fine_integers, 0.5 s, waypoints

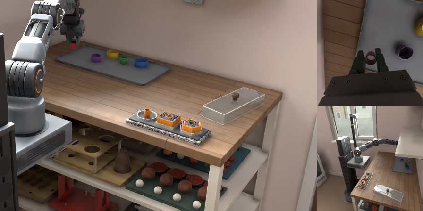R 691 285 82, 34 16 -93, 42 -91 0, 28. Base. Camera -1087 -1094 827, 80 42 -42, 49 -87 7
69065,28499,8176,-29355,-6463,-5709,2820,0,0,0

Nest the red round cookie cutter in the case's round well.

59572,12168,10231,-29681,-5634,-5697,2239,9,-1,-4
